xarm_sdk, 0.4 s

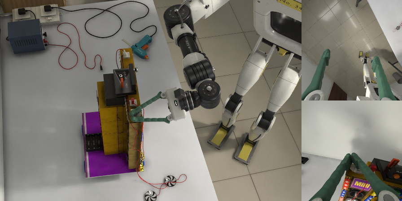R 854 -293 530, 69 -69 -22, -60 -71 36, 0. L 567 477 713, 4 0 -100, 0 -100 0, 124. Camera 1373 30 1580, -48 -25 -84, -53 85 5
right.set_servo_cartesian([854.1, -292.9, 530.2, 121.4, -64.8, 16.0])
right.set_gripper_position(0)
left.set_servo_cartesian([566.7, 477.0, 712.7, 179.9, -2.4, 0.1])
left.set_gripper_position(850)

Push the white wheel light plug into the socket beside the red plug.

right.set_servo_cartesian([853.6, -292.0, 532.2, 121.5, -64.8, 16.0])
left.set_servo_cartesian([566.6, 477.2, 712.7, 179.9, -2.4, 0.1])
